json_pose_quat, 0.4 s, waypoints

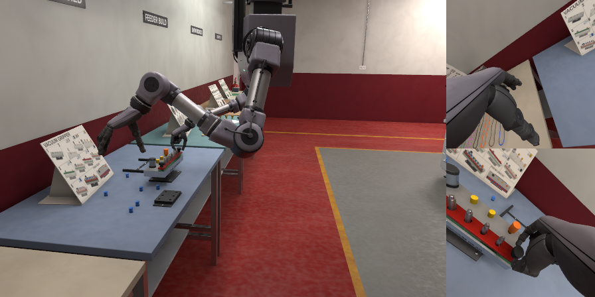R 356 -503 120, 0 -1 -100, 98 -19 0, 16, tips 15 25 124, 22 68 125, 5 44 74, -11 40 66, -27 38 60. L 498 375 335, 0 0 -100, -100 0 0, 96, tips 15 12 123, 26 -105 124, 5 -106 125, -16 -106 122, -40 -102 103. Base. Camera 293 1498 615, -9 -97 -24, -100 9 1
{"right": {"position": [0.356, -0.503, 0.120], "rotation": [0.002, 0.771, 0.637, -0.005], "gripper": 0.016, "thumb": [0.015, 0.025, 0.124], "index": [0.022, 0.068, 0.125], "middle": [0.005, 0.044, 0.074], "ring": [-0.011, 0.040, 0.066], "little": [-0.027, 0.038, 0.060]}, "left": {"position": [0.498, 0.375, 0.335], "rotation": [0.001, 0.707, -0.707, 0.000], "gripper": 0.096, "thumb": [0.015, 0.012, 0.123], "index": [0.026, -0.105, 0.124], "middle": [0.005, -0.106, 0.125], "ring": [-0.016, -0.106, 0.122], "little": [-0.040, -0.102, 0.103]}, "base": [0.000, 0.000, 0.000]}

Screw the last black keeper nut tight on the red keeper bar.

{"right": {"position": [0.357, -0.503, 0.120], "rotation": [-0.002, 0.529, 0.849, -0.003], "gripper": 0.015, "thumb": [0.015, 0.026, 0.124], "little": [-0.027, 0.038, 0.059]}, "left": {"position": [0.498, 0.375, 0.336], "rotation": [0.000, 0.707, -0.707, 0.000]}}
